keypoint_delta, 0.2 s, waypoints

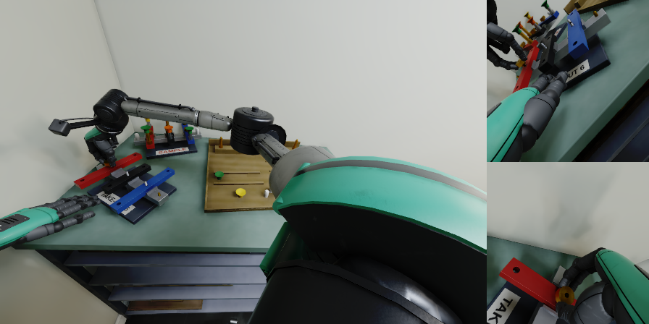R -392 344 417, 0 100 0, -91 0 42, 18, tips 14 31 123, 23 63 124, 6 65 125, -10 42 56, -22 42 51. L -387 425 206, -3 99 17, -21 16 -96, 29, tips 56 -104 74, 27 -143 97, 5 -153 102, -18 -145 97, -40 -120 88. Base. Head -55 31. Camera 1304, 6 58 81, 99 -11 0

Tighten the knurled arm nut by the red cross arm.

R498500498487501506514501494t504531486i498487495m499483493r500501499l500500500 L501513508500500506504498504t500500500m500500500r500500500l499498497 B500500500
